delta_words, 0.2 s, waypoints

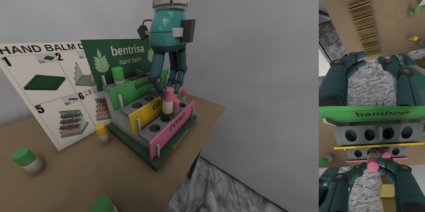R 21 110 243, 2 100 3, 62 -4 78, 19, tips 0 -18 145, 12 18 146, -12 18 146. L -427 -50 -148, -1 100 -1, 85 1 52, 26, tips 0 22 145, 12 -21 146, -12 -21 147. Base. Head -30 33. Camera 292, 0 55 84, 100 0 0

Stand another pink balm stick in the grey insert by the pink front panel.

R left 5 down 27 near 1 tipaway 0 close 14t500510497i500492498m500492498 L right 1 up 1 open 1t500500500i500500500m500499500 B500500500 E503500
